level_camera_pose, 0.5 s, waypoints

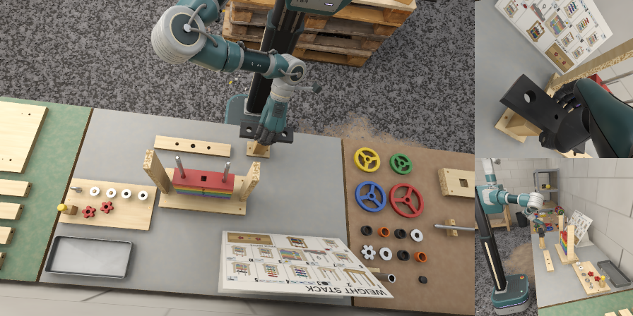R 181 770 377, -16 99 1, -8 -1 -100, 51, tips 15 14 124, 21 80 126, 4 79 126, -12 80 121, -27 83 110. Base. Camera 933, 10 93 34, 99 -10 0
R545692344484599501492499400051t500500500i500500500m500500500r500500500l500500500 B500500500

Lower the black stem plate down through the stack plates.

R545692344484599501492500400029t503542487i500478496m500488497r500491499l500492500
